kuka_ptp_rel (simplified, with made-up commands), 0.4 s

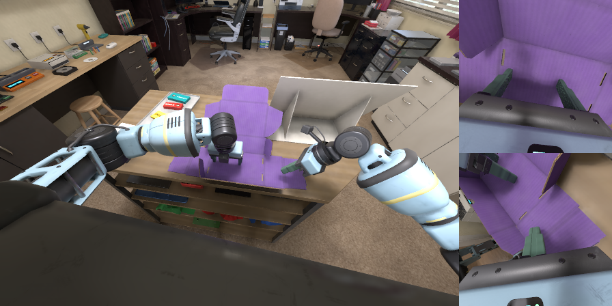R joints 70 39 -53 103 81 -77 -10, 484 -115 53, 3 55 -83, 87 -42 -25, 0. L joints 88 27 -80 100 58 -89 73, 507 99 17, 22 1 -98, 5 -100 0, 90. Torso joints 454. Base. Head 12 51. Camera 158 16 503, 62 13 -78, 21 -98 0

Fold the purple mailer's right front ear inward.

R: PTP_REL {A1 1.58, A2 6.99, A3 -4.68, A4 13.65, A5 -1.60, A6 -5.20, A7 -17.68}
R: GRIP(0.1)
L: PTP_REL {A1 0.05, A2 0.01, A3 0.03, A4 0.05, A5 0.02, A6 -0.04, A7 0.01}
